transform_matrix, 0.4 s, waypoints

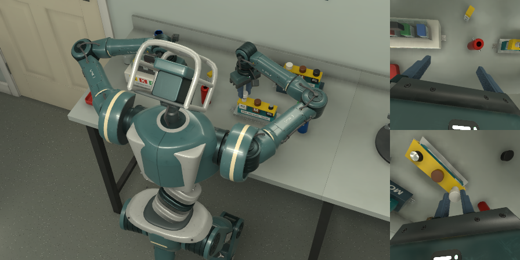R 445 -93 960, 0 1 -100, -83 56 1, 26. L 382 158 1030, 30 -6 -95, -21 -98 0, 110. Base. Camera -885 -514 2424, 57 28 -77, 38 -92 -5
right matrix: -0.564 -0.826 0.000 0.445 -0.826 0.564 0.009 -0.093 -0.008 0.006 -1.000 0.960; gripper: 0.026
left matrix: 0.930 -0.210 0.300 0.382 -0.200 -0.978 -0.064 0.158 0.307 -0.001 -0.952 1.030; gripper: 0.110
base: 0.000 0.000 0.000

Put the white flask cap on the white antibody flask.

right matrix: -0.564 -0.826 0.000 0.445 -0.826 0.564 0.010 -0.093 -0.008 0.006 -1.000 0.942; gripper: 0.021
